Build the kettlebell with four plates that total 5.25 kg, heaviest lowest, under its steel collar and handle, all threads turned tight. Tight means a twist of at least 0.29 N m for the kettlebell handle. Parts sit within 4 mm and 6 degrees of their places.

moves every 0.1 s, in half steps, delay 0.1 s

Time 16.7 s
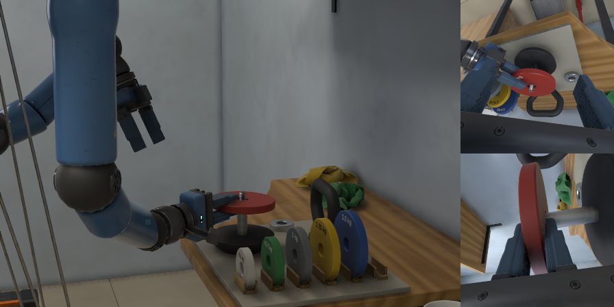C512 R501615642570499572501600501022e447572533 L456586660542590484529503596094e378572623

R500536498496502502500
R500522498500502500500
R498508496502500500500
hold
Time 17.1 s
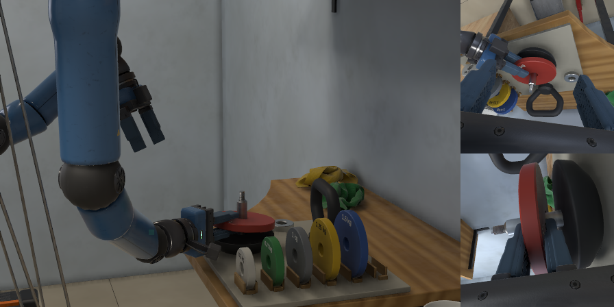C512 R502624642570505572497600497022e447573537 L456586660542590484529503596094e378572623

R500492496504502496500
hold
hold
R500494496504502496510
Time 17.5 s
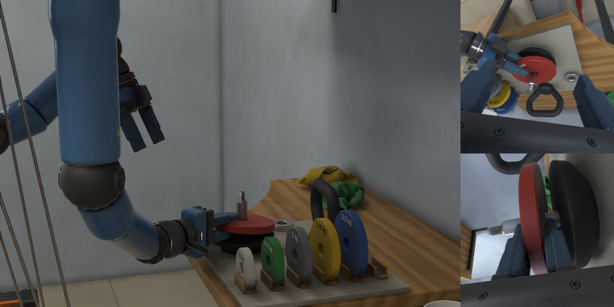C512 R502625642569506572496600496022e447573537 L456586660542590484529503596094e378572623

R500494496504500496503
hold
hold
hold
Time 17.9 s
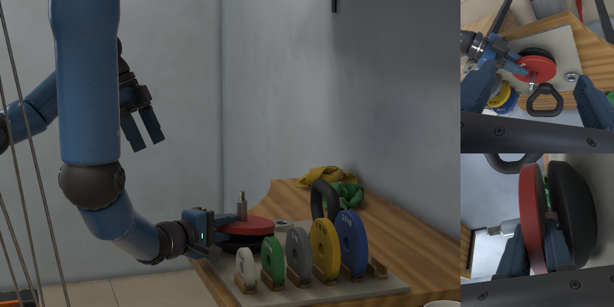C512 R502625642569505572496600496027e447573538 L456586660542590484529503596094e378572623

hold
hold
R493494492
R489494489
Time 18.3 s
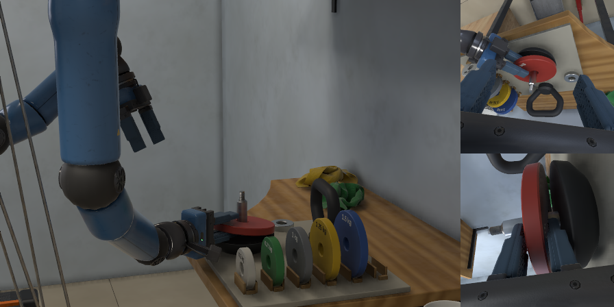C512 R502625642569505572497600497028e448573538 L456586660542590484529503596094e378572623

R483494481
R476494474
R472498472
R472502472
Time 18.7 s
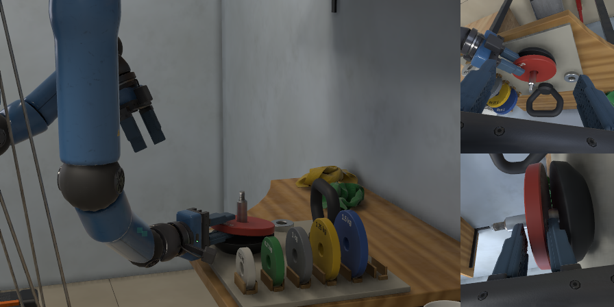C512 R498625638570504571497600497026e447572534 L456586660541590484529503596094e378572623

R470502468
R469502466
R472500472
R478500478
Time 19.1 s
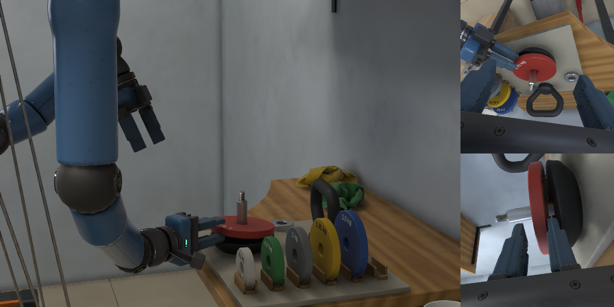C512 R494626634570504572497600497026e447572531 L456586660542590484529503596094e378572623

R487500485
hold
hold
hold
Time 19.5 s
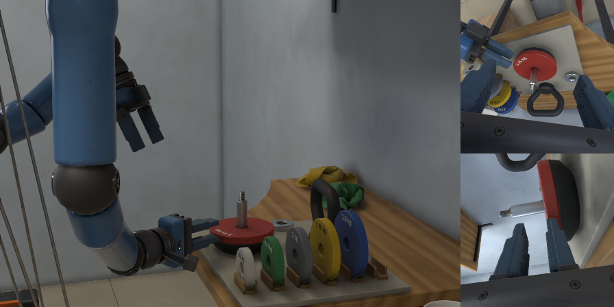C512 R491625631570503572498600498025e448572528 L455586659542590485529503596094e378572623

hold
hold
R506488494496502504509
R515476487493504509500
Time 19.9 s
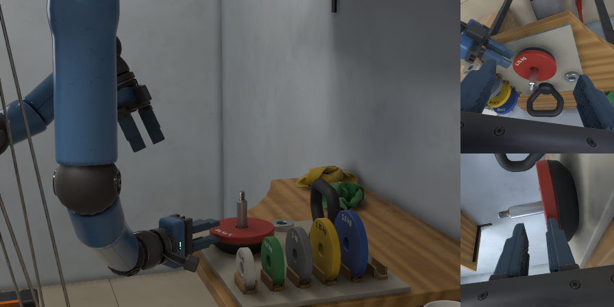C512 R492625631570504572497600497025e448572528 L456586660542590484529503596094e378572623

R530462476487508513500
R540450469481510519500
R544448469480510522500
R542454473481508519500
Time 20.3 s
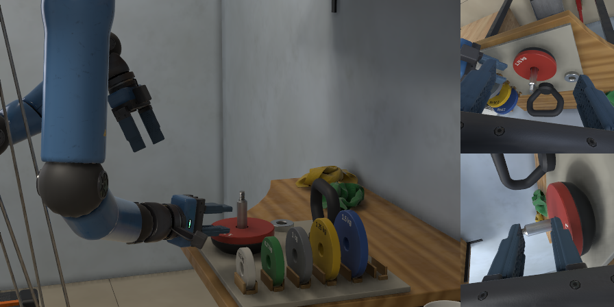C512 R499616626573521566485598486034e445569518 L456586659542590484529503596094e378572623

R544462475482510521500
R548468476482510521500
R549472478482510523500
R553478478480510526500
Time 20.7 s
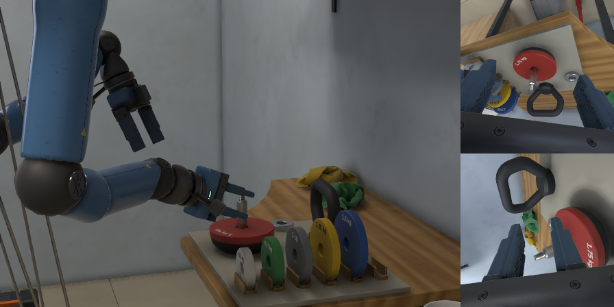C512 R511607619571544555465590474034e436568515 L456586659542590485529503596094e378572623

R557482478480510528500
R557486480480512528500
R557490482480512530500
R557492482480510530500
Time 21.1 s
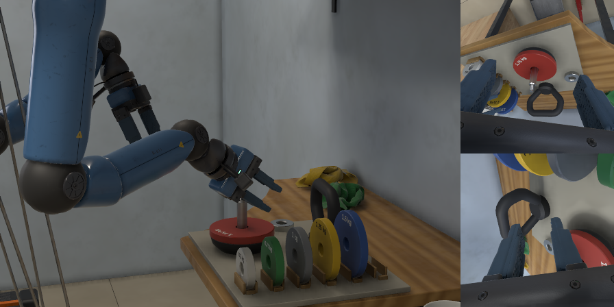C512 R522604615565563542447578466034e436570524 L456586659542590485529503596094e378572623

R555496482482510529500
R553498484482512529500
R553498484482512531500
R551498484484512531500
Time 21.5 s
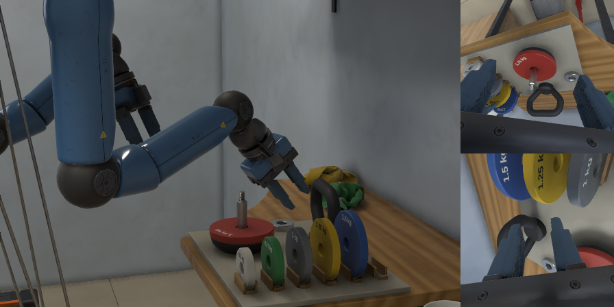C512 R536603611549584526426555461034e450573544 L456586659542590485529503596094e378572623

R549500484484512531500
R547500485484512531500
R545498487486512531500
R541498487486512533500
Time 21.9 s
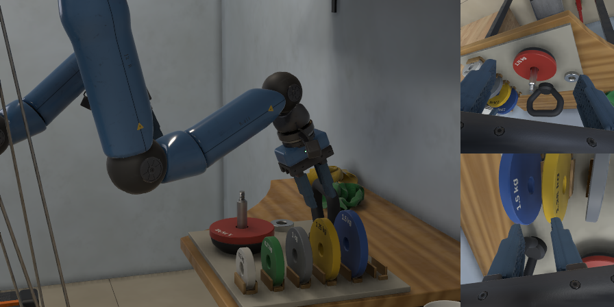C512 R546603608531594514414534463034e463571553 L456586659542590485529503596094e378572623

R539496487486512533500
R537496487488512531500
R533496488490510527500
R523496492493506519500
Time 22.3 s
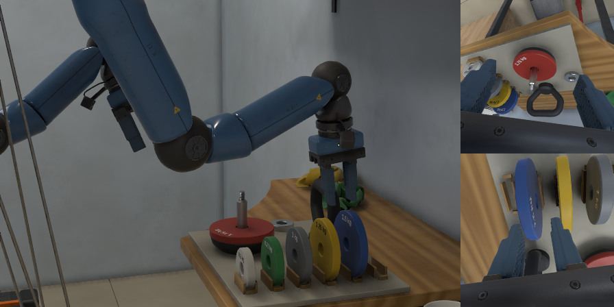C512 R554603606508600503405508469034e481564563 L456586660542590485529503596094e378572623

R514496495497504512500
hold
hold
hold
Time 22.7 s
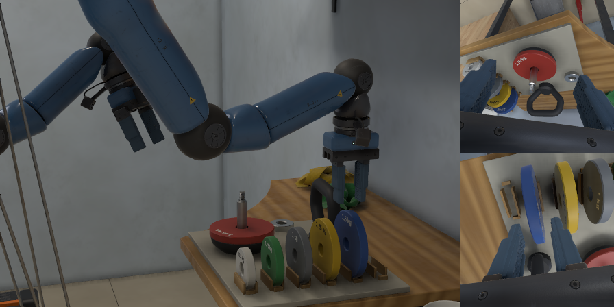C512 R557602605500600500404500472034e489560565 L456586659542590485529503596094e378572623

hold
R504514500
R506532500
R504552500
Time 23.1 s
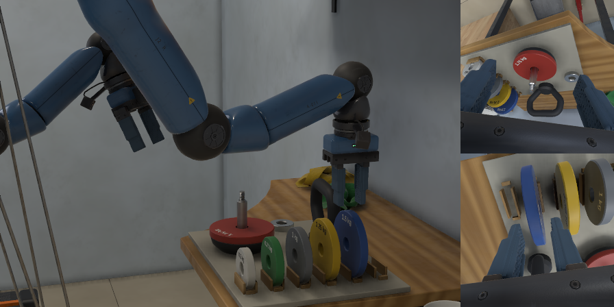C512 R557604605500600500404500471034e489560565 L456586659542590485529503596094e378572623

R502566500
R500554500
R500532500
R500514500
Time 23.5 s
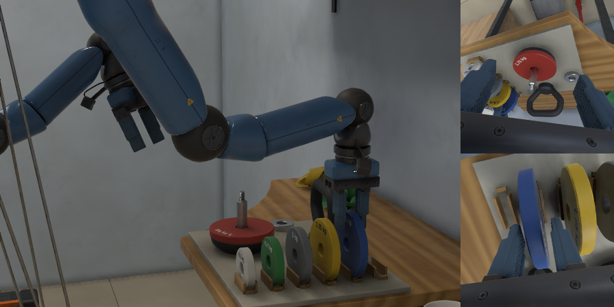C512 R558616605500600500404500471034e489560565 L456586659542590485529503596094e378572623

R500504500
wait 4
R500498500500500500466
hold
hold
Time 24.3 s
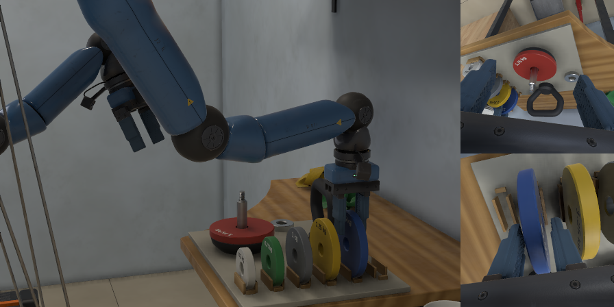C512 R558618605500600500404500471034e488560565 L456586659542590485529503596094e378572623

hold
hold
hold
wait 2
R498488500
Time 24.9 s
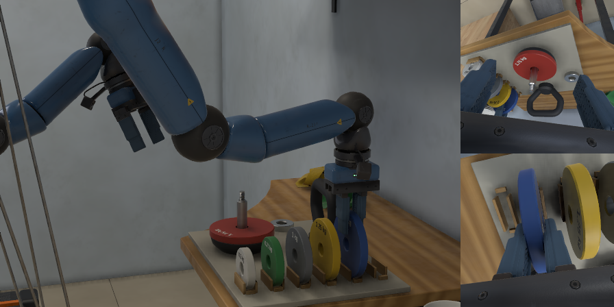C512 R558617605500600500404500471020e489560565 L456586659542590485529503596094e378572623

R498474500
R500452500502498496500
R496434502503496490500
R488428505507494479500
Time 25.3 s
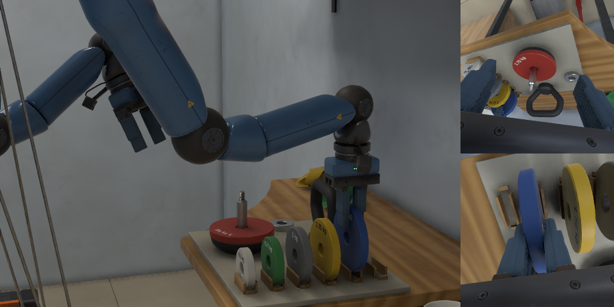C512 R558611605503600501405503470020e487561564 L456586660541590484529503596094e378572623

R482438505510492471500
R477456508510492469500
R473466510512490467500
R469466514513488465500
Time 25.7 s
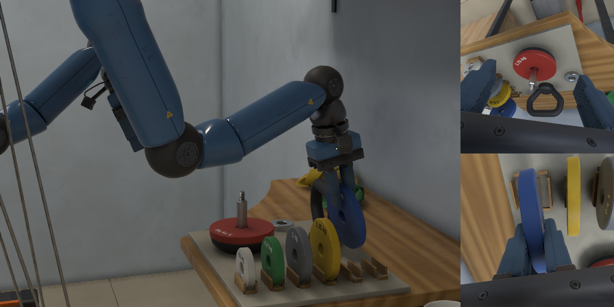C512 R553602607526596510410527465020e474568559 L456586660542590484529503596094e378572623

R463466515515488465500
R457468519516488467500
R453470521516490467500
R452472526517490465500
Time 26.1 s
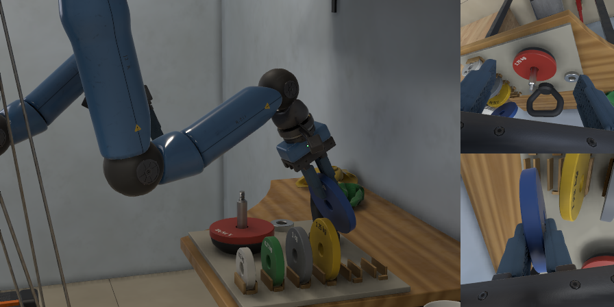C512 R545598611547585523424552462021e458572549 L456586660541590484529503596094e378572623

R450474526519488464500
R444478528520488466500
R442482532520488466500
R442486534522488466500
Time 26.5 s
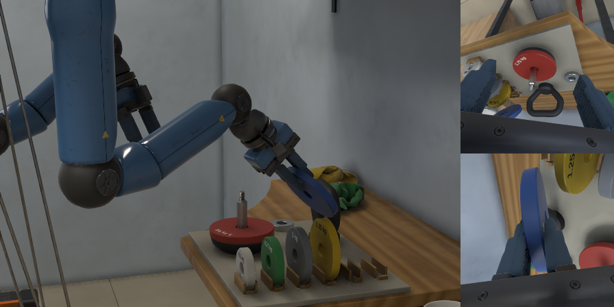C512 R535595617562569537440572464021e446573540 L456586660541590484529503596094e378572623

R442488534522488468500
R441492536522488468500
R443494538524488468500
R445498538524486470500
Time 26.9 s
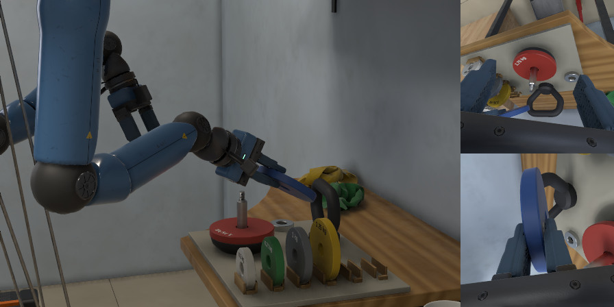C512 R522595625572547551462588472021e439571527 L456586660542590484529503596094e378572623

R447500538522488470500
R450504536522490472500
R454506535522488474500
R456508533522490474500
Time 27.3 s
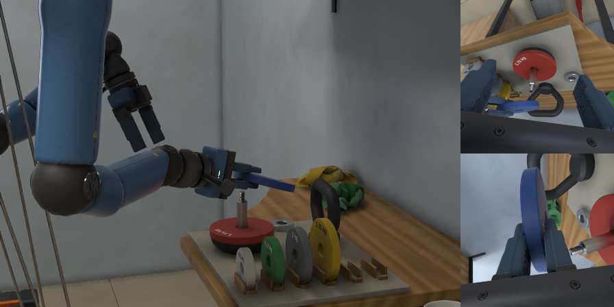C512 R510598634573521565485598486021e442570522 L456586660542590484529503596094e378572623

R458506533522492474500
R462504531522490476500
R472502524519492481500
R481498515513496487500
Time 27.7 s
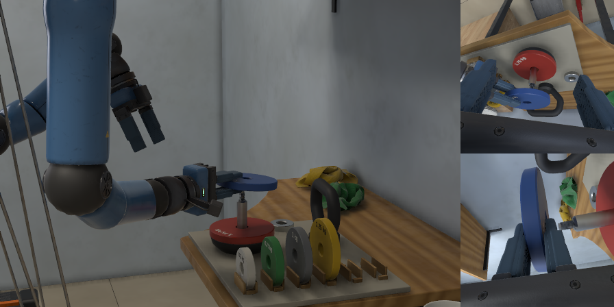C512 R503602640571502571498600499021e445571525 L456586660542590484529503596094e378572623

hold
hold
R498488498
R494494498506500494500
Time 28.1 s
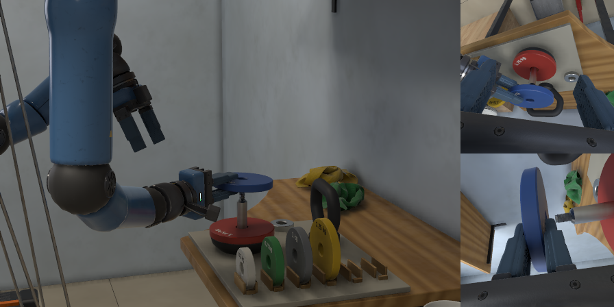C512 R501602642570499572501600501021e445571527 L456586660542590484529503596094e378572623

R492500499
R494510498506500494500
R494518500
R496520498
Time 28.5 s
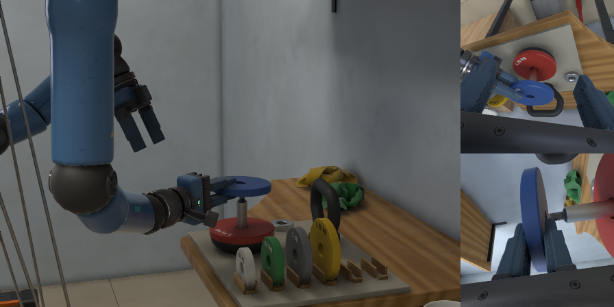C512 R500606642570497572502600502021e446572530 L456586660542590484529503596094e378572623

R498522498
R500526498502502498500
R498528498500502500500
R496536498496498504500
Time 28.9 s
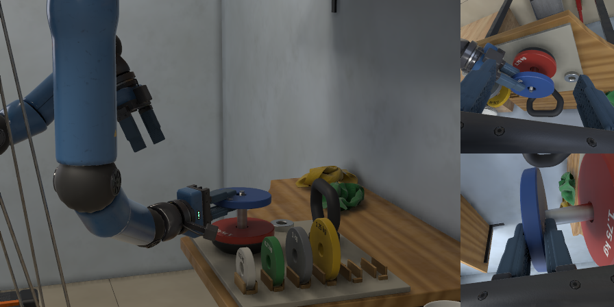C512 R501612642571496571503600503021e447572532 L456586660542590484529503596094e378572623

R494538498493498509500
R494520498496500504500
R494506498500498500500
hold
